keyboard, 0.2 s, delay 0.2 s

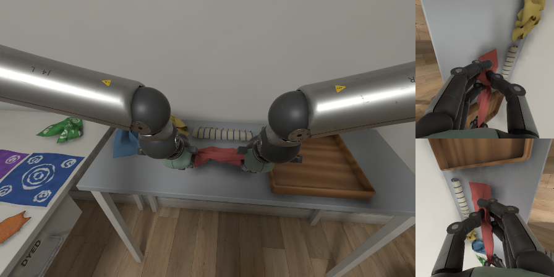R 129 438 415, -1 81 59, -11 59 -80, 0, tips 0 -5 145, 23 -4 143, 0 10 150, -23 -1 144. L -68 442 428, 10 81 58, 4 -59 81, 0, tips 0 10 145, 23 4 144, 0 -7 149, -23 6 144. Base. Camera 551, 0 65 76, 100 0 0

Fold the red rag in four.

R> a2 f15 s20 L> a2 f15 s20
